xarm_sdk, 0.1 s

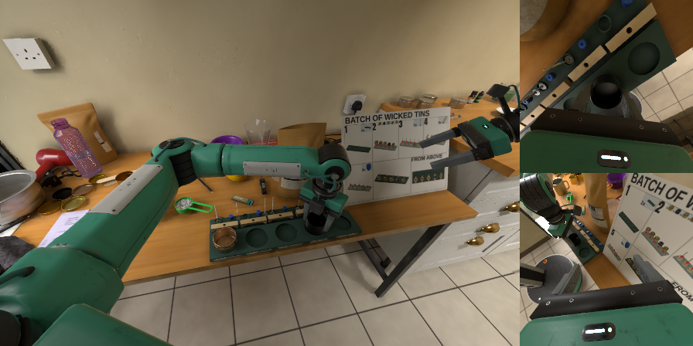R 697 -265 233, 3 77 -64, 100 -4 0, 100. L 541 -17 47, 1 0 -100, -35 -94 0, 54. Base. Head 18 38. Camera 138 25 517, 75 24 -62, 31 -95 0
right.set_servo_cartesian([697.0, -264.9, 232.8, -179.6, -50.3, 87.3])
right.set_gripper_position(773)
left.set_servo_cartesian([541.3, -17.0, 47.0, -179.9, -0.6, -20.3])
left.set_gripper_position(419)
base.move(0.0, 0.0, 0.0)
head.move(17.9, 37.9)

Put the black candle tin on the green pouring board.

right.set_servo_cartesian([697.3, -264.8, 232.6, -179.6, -50.3, 87.3])
left.set_servo_cartesian([541.0, -17.2, 42.7, -179.7, -0.1, -20.3])
left.set_gripper_position(392)
head.move(17.8, 38.0)
